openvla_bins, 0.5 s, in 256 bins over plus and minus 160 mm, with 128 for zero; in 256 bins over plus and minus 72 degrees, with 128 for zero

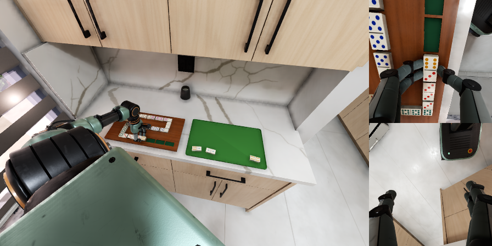R 322 519 431, 8 69 72, -73 -46 52, 126, tips 0 -75 146, 12 74 147, -12 74 147. L -262 86 903, 0 65 76, -19 75 -64, 23, tips 0 20 146, 12 -20 147, -12 -20 146. Base. Head 40 50. Camera 783, 0 -65 -76

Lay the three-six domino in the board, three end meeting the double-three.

128 128 128 128 128 128 255 128 128 128 128 128 128 128 128 128 128 128 129 128 128 128 49 128 136 130 128 121 130 128 122 129 128 128 128 128 128
